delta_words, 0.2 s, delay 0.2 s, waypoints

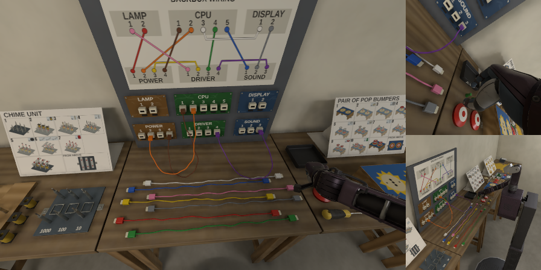R 397 541 339, 32 94 12, 17 -18 97, 18, tips 12 18 104, 12 61 105, 5 36 62, -8 33 55, -18 32 50. Base. Head -4 43. Camera 1526, 0 68 73, 100 0 0

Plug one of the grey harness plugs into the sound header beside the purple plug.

R right 2 down 22 near 8 tipnear 4 ccw 7 tipright 4 open 1t500500500i500500500m500500500r500500500l500500499 B500500500 E496500
